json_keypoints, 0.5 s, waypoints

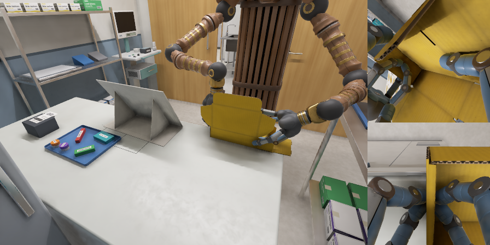R 645 -97 32, 0 1 -100, 71 71 1, 12, tips 0 -14 172, 18 5 169, 5 18 169, -11 -4 170. L 649 115 45, 3 -82 -58, -1 58 -82, 112, tips 0 35 179, 81 4 181, 0 -97 179, -81 1 179. Base. Camera 1441 143 549, -76 -40 -52, -45 89 -4
{"right": {"points": [644.9, -98.9, 151.8, 634.0, -108.8, 31.6, 656.7, -86.2, 32.0], "thumb": [0.0, -13.7, 171.6], "index": [18.5, 4.8, 169.0], "middle": [5.1, 17.9, 169.0], "ring": [-10.9, -3.7, 170.0]}, "left": {"points": [645.4, 213.0, 114.3, 648.2, 153.3, -8.9, 648.9, 77.0, 98.6], "thumb": [0.0, 34.6, 179.3], "index": [80.8, 4.3, 181.4], "middle": [0.2, -96.9, 178.7], "ring": [-81.3, 1.4, 178.8]}, "base": [0.0, 0.0, 0.000]}

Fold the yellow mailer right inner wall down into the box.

{"right": {"points": [645.8, -99.9, 132.1, 638.6, -105.8, 12.0, 652.7, -91.7, 12.1], "thumb": [0.0, 1.2, 161.6], "index": [0.4, 0.3, 158.2], "middle": [0.1, -0.1, 157.1], "ring": [10.9, 0.3, 153.8]}, "left": {"points": [647.4, 215.5, 102.7, 649.0, 153.3, -22.5, 651.4, 75.8, 98.2], "thumb": [0.0, 46.3, 182.0], "index": [74.8, 4.1, 181.6], "middle": [0.2, -97.1, 178.7], "ring": [-80.7, 1.3, 178.8]}, "base": [-0.1, 0.1, 0.001]}
